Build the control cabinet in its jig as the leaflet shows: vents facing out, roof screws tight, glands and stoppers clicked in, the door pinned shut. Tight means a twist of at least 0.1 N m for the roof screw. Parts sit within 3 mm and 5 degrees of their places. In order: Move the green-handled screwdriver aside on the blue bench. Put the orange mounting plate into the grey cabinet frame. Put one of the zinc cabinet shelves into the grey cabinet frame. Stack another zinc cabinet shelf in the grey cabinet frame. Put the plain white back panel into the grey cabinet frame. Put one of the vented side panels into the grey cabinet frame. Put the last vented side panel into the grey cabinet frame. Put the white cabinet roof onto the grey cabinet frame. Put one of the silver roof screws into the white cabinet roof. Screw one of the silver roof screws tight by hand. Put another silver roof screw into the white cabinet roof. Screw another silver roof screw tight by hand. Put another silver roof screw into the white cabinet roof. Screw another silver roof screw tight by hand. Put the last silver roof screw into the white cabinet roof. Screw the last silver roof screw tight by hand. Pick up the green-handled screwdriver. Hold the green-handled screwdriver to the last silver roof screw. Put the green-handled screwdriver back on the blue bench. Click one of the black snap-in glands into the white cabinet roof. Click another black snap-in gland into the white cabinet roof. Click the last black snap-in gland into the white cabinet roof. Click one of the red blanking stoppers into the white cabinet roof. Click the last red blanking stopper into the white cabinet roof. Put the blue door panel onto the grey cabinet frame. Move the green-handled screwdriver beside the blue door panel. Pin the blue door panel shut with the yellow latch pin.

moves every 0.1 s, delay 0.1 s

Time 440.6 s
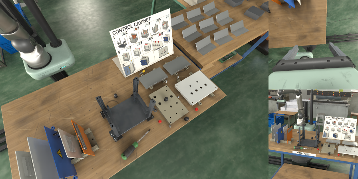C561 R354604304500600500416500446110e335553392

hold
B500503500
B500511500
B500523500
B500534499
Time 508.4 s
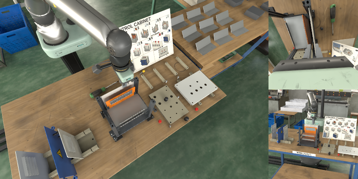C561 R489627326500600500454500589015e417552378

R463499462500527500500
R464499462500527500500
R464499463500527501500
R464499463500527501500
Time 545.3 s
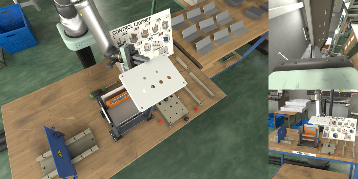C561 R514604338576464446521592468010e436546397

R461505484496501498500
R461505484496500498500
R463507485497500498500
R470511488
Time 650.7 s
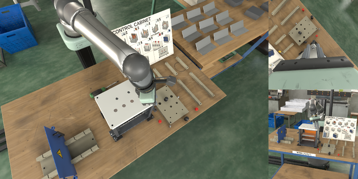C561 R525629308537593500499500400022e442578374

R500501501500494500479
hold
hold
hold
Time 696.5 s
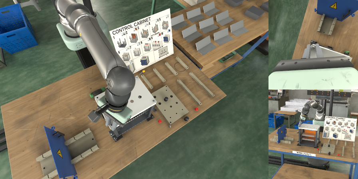C561 R480629280478593470418500557022e446582375

hold
R500499500500498500505
R501499499500487500500
R501499499500474500500
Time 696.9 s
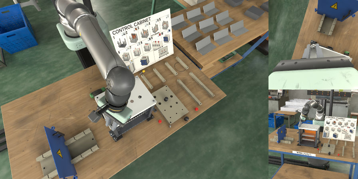C561 R480630279481593468413500550021e445578376

R501498500500466499500
R502499500500462499500
R502499500500460500500
R503499501500458500500
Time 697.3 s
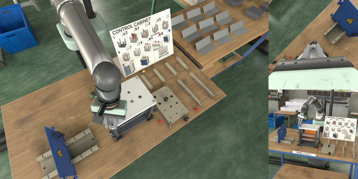C561 R481629279501593463400500496021e434564379

R503499501500455500500
R502500501500455500500e466504485
R502500501500455499500
R501501501501456499500
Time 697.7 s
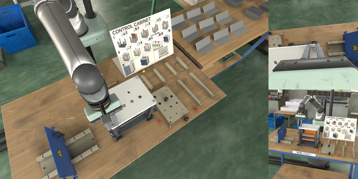C561 R482629280522593470420499440021e424564375

R501500501500459500500
R501501501500461500500
R501501502500464500500
R501502502500469500500
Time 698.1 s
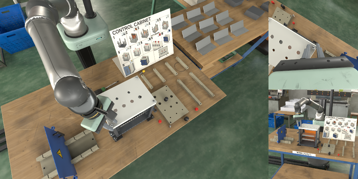C561 R482629280536593489469500405021e418574368

R501501501500482500500
R500501500500494500479
hold
hold
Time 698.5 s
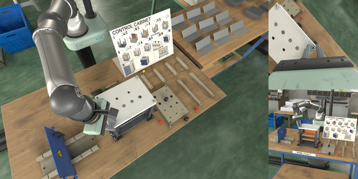C561 R482629281537593497492500400021e423584364

hold
hold
hold
R500500500500502500500
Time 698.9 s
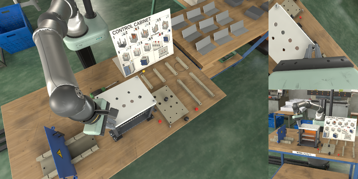C561 R483629281537593497492500400010e423584364

R500500500500510500500
R500500499500518500500
R500500499500524500500
R499500499500527500500
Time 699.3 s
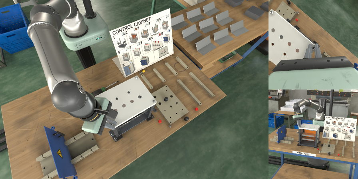C561 R482629280536593490473500404010e419579366

R499500499500529500500
R499500499501532500500
R499500499501534500500
R499500499500535500500
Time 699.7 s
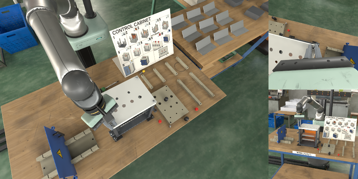C561 R482629280528593474432500427010e419568371

R498500500500535501500
R498500500501535501500
R498500500501536500500
R498500500500535500500
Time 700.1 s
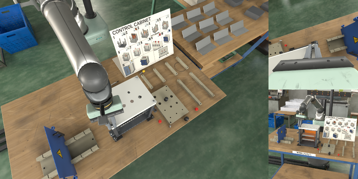C561 R481629279511593464404500472010e428563377

R498500501500534500500
R498500501500533500500
R498500501500531500500
R499500501500528500500
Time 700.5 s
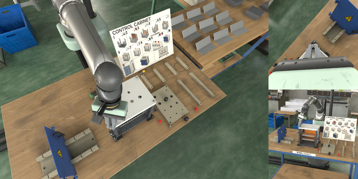C561 R480629279492593463403501523010e438567379

R499500501501525500500
R499500501501522500500
R500500501500513501500
hold
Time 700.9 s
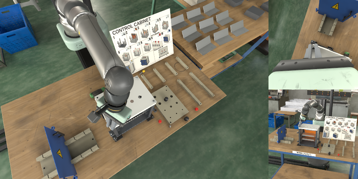C561 R480629280479593469418500557010e446582375

hold
R500500501500500500514
R500500501500500500506
hold
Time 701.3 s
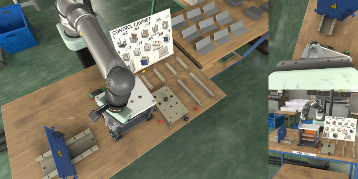C561 R480629280479593469418500557024e446582375

hold
R500500499500498500506
R501499499500486500500
R501499499500474500500
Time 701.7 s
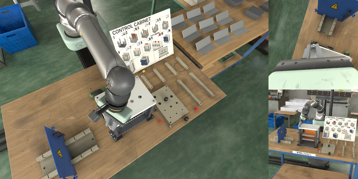C561 R480630279480593468416500554022e446581375

R501498500500467500500e476464507
R502500500500463500500
R503499500500459499500
R503498501501457499500
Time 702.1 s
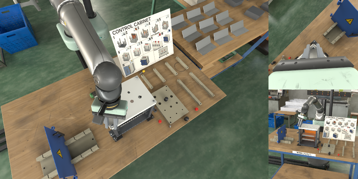C561 R481629279498593462400500504022e437567379

R502499500501456500500
R502501500500455500500
R502501501500455499500
R501500502500456500500
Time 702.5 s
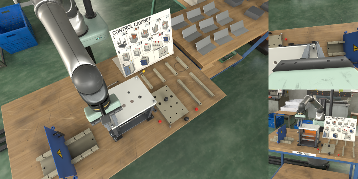C561 R482629280525593472425500434022e421565373

R501500502500458500500
R501501502500461500500
R501502501500465499500
R501502501500470500500
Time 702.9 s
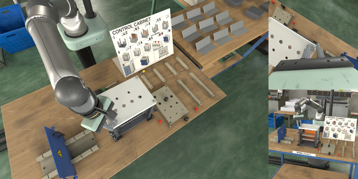C561 R482629281536593489470500405022e418574368

R500501501500482500500
R501501501500494500478
R500500500500499500500
hold
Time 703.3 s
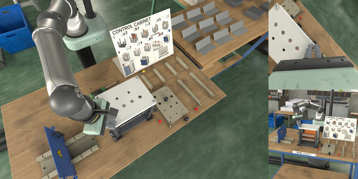C561 R483629281538593497492500400010e423584364

hold
R500500500500502500500
R500500500500510500500
R500500499500519500500
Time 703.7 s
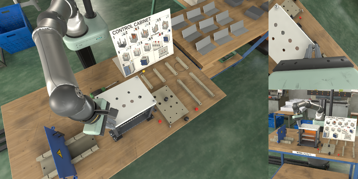C561 R483629281537593496489500401009e423584364

R500500499500524500500
R499500499501527500500
R499500499501530500500e497478511
R499501499500532500500
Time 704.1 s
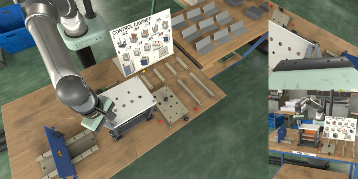C561 R482629280532593480447500415009e418570370

R499501499500533500500
R499501499501534500500
R499501500501535500500
R498501500501536500500
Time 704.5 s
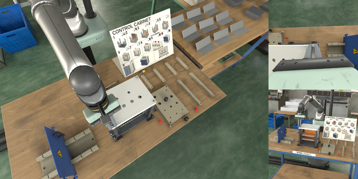C561 R482629279518593467412500453009e424563376

R498501500501536500500
R498501500501535500500
R498501501500534501500
R499501501500533501500
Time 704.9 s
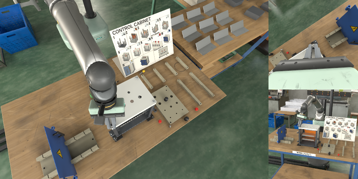C561 R481629279501593463400501498009e433564378

R499501501500531500500
R499501501500528500500
R499501501500526500500
R499501501500522500500
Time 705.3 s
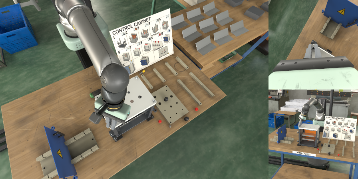C561 R480629279482593467412500547009e444576377

R500501501500513500500
hold
hold
R501501501500500500514
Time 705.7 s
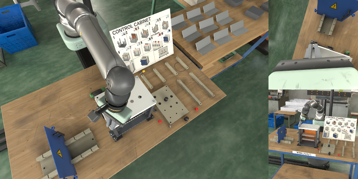C561 R480629280479593469418500557009e446581375

R501501501500500500507
hold
R500499500
R500499500500497500505
